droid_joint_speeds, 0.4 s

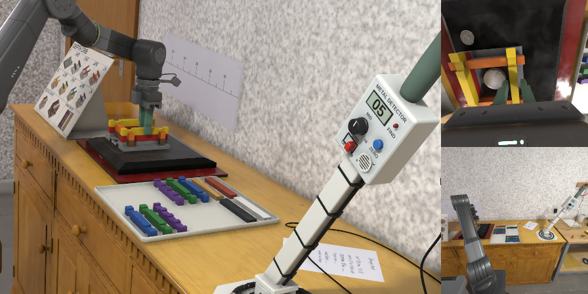R joints -31 51 55 0 74 29, 642 268 103, 0 0 -100, 2 -100 0, 26. Torso joints 443. Base. Camera -39 -1327 559, 49 83 -27, 87 -48 10

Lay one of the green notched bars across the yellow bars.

[0.03, -0.10, -0.05, 0.00, 0.15, -0.11, 0.76, 0.000, 0.000, 0.000, 0.000]
